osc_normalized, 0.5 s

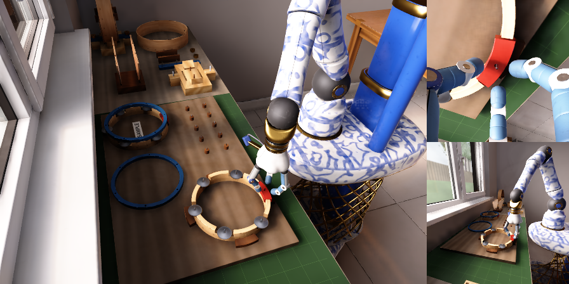R 338 192 75, 2 2 -100, -100 2 -2, 30, tips 0 -25 147, 19 12 146, -19 12 146. Base. Camera 667 697 758, -23 -71 -67, -95 30 1

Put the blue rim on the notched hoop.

[0.444, -0.235, 0.118, 0.007, 0.011, -0.735, -0.18, 0.000, -0.164, -0.004, 0.153, 0.086, 0.002, -0.153, 0.086, 0.002, 0.000, 0.000, 0.000]
